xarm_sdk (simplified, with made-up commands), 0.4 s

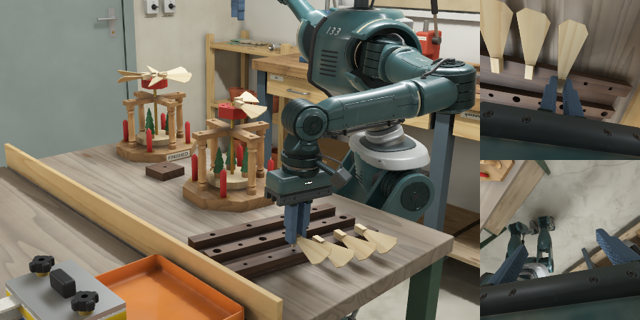R 304 -325 360, 0 0 -100, 0 -100 0, 110. L 355 605 56, 3 -2 -100, 93 36 2, 11. Base. Camera 607 1489 500, -16 -93 -32, -99 17 1
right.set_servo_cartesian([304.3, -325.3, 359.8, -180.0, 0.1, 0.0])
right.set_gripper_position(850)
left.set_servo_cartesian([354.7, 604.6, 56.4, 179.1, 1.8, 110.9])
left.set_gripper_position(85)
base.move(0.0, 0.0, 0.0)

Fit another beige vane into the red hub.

right.set_servo_cartesian([304.1, -325.4, 359.9, -179.9, 0.1, 0.0])
left.set_servo_cartesian([367.6, 549.9, 129.4, 179.4, 1.6, 92.3])
left.set_gripper_position(0)
base.move(0.1, -0.2, 0.0)
